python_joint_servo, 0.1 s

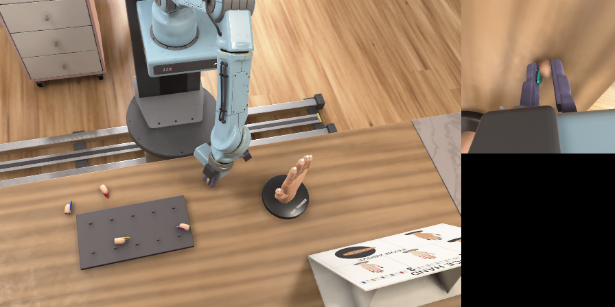R joints -15 49 -15 97 -14 32 63, 630 6 18, 14 -22 -96, -87 -50 -1, 16. Torso joints 497. Base. Camera 1141 -174 1129, -46 20 -87, 23 97 10
arm.servo_j([-0.258, 0.863, -0.253, 1.691, -0.243, 0.561, 1.099])
arm.gripper.move(0.016)
torso.move(0.497)
base.move(0.000, 0.000, 0.000)

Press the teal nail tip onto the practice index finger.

arm.gripper.move(0.000)
